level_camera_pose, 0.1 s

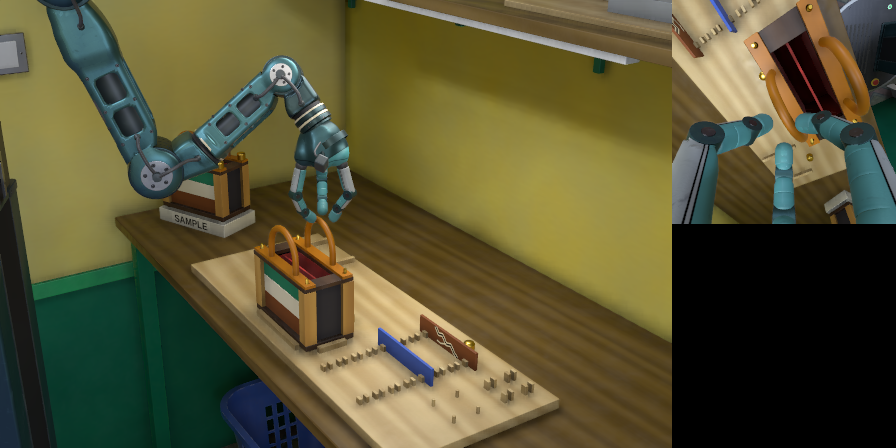R -27 585 1427, 1 100 0, -88 1 48, 26, tips 0 -21 152, 19 11 152, -19 11 152. Base. Camera 813, 0 39 92, 100 1 0
R493646607501600500412501548026t500500500i500500500m500500500 B500500500

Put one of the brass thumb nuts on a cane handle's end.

R491642612500600500412500548031t500497500i502501500m498501500
